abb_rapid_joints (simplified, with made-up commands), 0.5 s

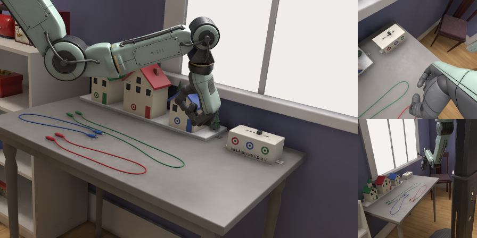R joints 32 28 83 11 -108 35, 586 -218 964, -16 64 -76, 44 -64 -63, 11, tips 22 35 129, 24 77 130, 8 52 89, -13 48 79. Torso joints 753. Base. Camera -141 -1081 1347, 59 73 -33, 79 -60 9
MoveAbsJ [31.9,27.7,83.3,10.6,-107.6,35.5], v10, fine, tool0;
g_MoveTo 10.8;
Set_thumb [22.3,34.5,128.8];
Set_index [23.5,76.6,129.9];
Set_middle [7.8,52.3,89.3];
Set_ring [-13.2,48.1,79.0];
Set_torso [753.2];
Set_base [0.0,0.0,0.0];

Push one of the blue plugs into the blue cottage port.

MoveAbsJ [16.7,24.6,82.9,2.5,-107.3,63.3], v300, fine, tool0;
g_MoveTo 10.2;
Set_thumb [22.3,35.8,128.7];
Set_index [23.3,77.1,129.6];
Set_middle [7.8,52.8,90.1];
Set_ring [-13.2,48.1,79.2];
Set_base [-0.2,0.0,0.0];
